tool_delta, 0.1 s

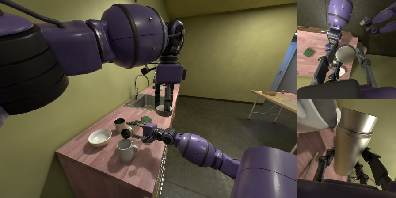R -106 409 531, -87 17 47, 3 -92 39, 66. L 65 173 354, 0 100 0, 0 0 -100, 57. Camera 1422, 0 36 93, 100 0 0

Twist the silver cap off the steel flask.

R502505499498500494491 L500500500500500500491
